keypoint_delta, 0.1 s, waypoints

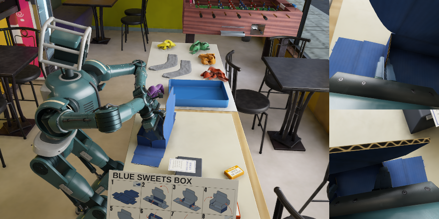R 1 878 1127, 42 90 -8, -21 1 -98, 0. L 20 933 1339, 63 77 -14, -22 0 -98, 2. Base. Camera 964, 2 54 84, 100 -3 0

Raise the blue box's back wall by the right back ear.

R489488449465514512463514503 L504516498505496504503496495 B500500499
